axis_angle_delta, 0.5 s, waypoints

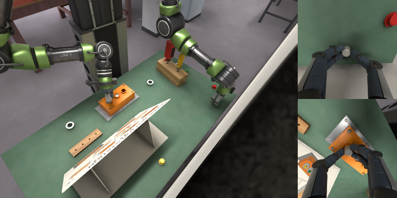R 165 -141 933, -1 1 -100, -87 49 1, 13, tips 0 -15 145, 12 14 146, -12 16 147. L 475 335 876, 0 0 -100, -1 100 0, 13, tips 0 15 145, 12 -15 147, -12 -16 146. Base. Camera 657 -339 1604, -45 41 -79, 62 78 6

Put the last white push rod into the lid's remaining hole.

right position: 0.0 0.0 0.0; gripper: 1.7; thumb: 0.0 -0.3 0.0; index: 0.0 0.3 0.0; middle: 0.0 0.2 0.0
left position: -0.4 -1.0 3.1; rotation: -0.29 -0.17 0.94 2.9; gripper: 0.0; thumb: 0.0 -0.4 -0.1; index: 0.0 0.4 -0.1; middle: 0.0 0.2 -0.1
base: 0.0 0.0 0.0
